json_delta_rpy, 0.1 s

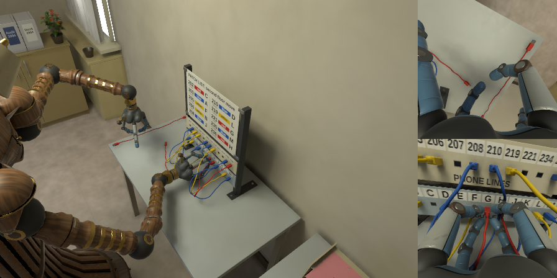R 854 131 885, 99 15 -2, 10 -78 -62, 27, tips 0 -24 179, 27 1 179, 0 23 179, -24 0 179. L 560 485 928, 0 0 -100, -98 21 0, 20, tips 0 20 162, 146 0 158, 0 -20 162, -146 0 157. Base. Camera 374 -920 2049, 33 68 -65, 91 -42 2

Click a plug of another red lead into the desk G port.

{"right": {"position": {"x": -0.9, "y": 0.0, "z": -0.2}, "grip": 0.16, "thumb": {"thumb_x": 0.0, "thumb_y": -1.9, "thumb_z": 0.0}, "index": {"index_x": 1.1, "index_y": -0.5, "index_z": 0.2}, "middle": {"middle_x": 0.2, "middle_y": 2.0, "middle_z": -0.5}, "ring": {"ring_x": -1.3, "ring_y": -0.2, "ring_z": -0.3}}}
